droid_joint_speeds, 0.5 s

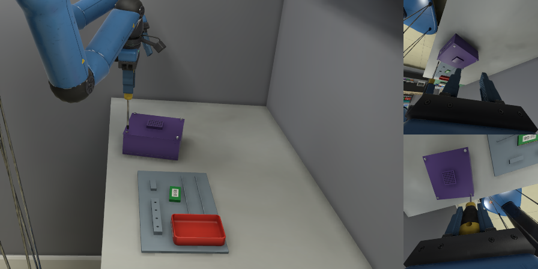R joints -42 20 98 0 -112 -108, 441 103 225, 8 7 -99, -51 -86 -10, 31. L joints 27 32 76 39 -113 -101, 586 331 251, 13 -59 -80, 99 8 11, 44. Torso joints 842. Base. Camera -184 -1237 735, 51 76 -40, 85 -51 11

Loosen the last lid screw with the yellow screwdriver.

[0.01, -0.02, 0.02, 0.02, -0.01, 2.14, 1.00, 0.00, 0.00, 0.01, 0.00, 0.00, 0.00, 0.53, 0.000, 0.000, 0.000, 0.000]
